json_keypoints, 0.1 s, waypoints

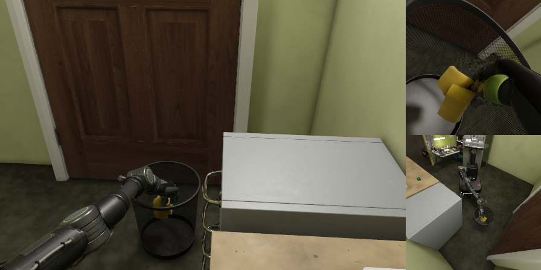R 660 107 223, 1 0 -100, 97 23 0, 0, tips 19 66 104, 25 81 114, 5 43 111, -11 65 112, -28 66 99. Camera 143 -691 1103, 56 63 -54, 75 -66 1
{"arm": {"points": [659.0, 107.6, 343.0, 649.9, 105.0, 222.9, 669.3, 109.6, 223.0], "thumb": [19.1, 66.4, 103.6], "index": [24.5, 80.8, 113.6], "middle": [5.4, 43.5, 110.8], "ring": [-11.3, 64.8, 111.6], "little": [-27.5, 65.8, 99.3]}}

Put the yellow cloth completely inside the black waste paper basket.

{"arm": {"points": [658.6, 108.2, 339.8, 649.8, 105.2, 219.7, 669.4, 109.6, 219.9], "thumb": [20.8, 74.9, 97.7], "index": [24.6, 74.4, 113.3], "middle": [5.2, 41.4, 108.9], "little": [-27.5, 65.7, 99.3]}}
